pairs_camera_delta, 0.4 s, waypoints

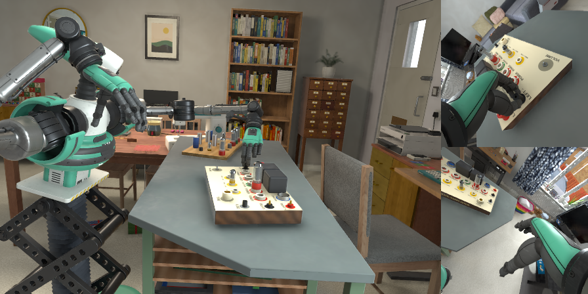R -239 -54 763, -4 97 24, 99 8 -13, 96, tips 15 -12 123, 21 106 124, 4 106 125, -13 107 122, -28 104 102. L 101 60 1270, -6 97 23, 15 -22 96, 10, tips 17 -34 124, 24 -59 126, 6 -58 124, -10 -43 56, -22 -42 51. Base. Camera 433, 5 -97 -24

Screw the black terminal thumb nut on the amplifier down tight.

R: position x=+0 y=+1 z=+0 | L: position x=+1 y=-1 z=-3 rotation rx=-0.8 ry=+9.4 rz=+2.3 grip=+5 thumb thumb_x=+0 thumb_y=+3 thumb_z=+0 index index_x=-1 index_y=-3 index_z=+0 middle middle_x=+0 middle_y=-3 middle_z=+0 ring ring_x=+0 ring_y=+1 ring_z=+0 little little_x=+1 little_y=+1 little_z=+0 | base forward=+0 left=+0 turn_left=+0.0
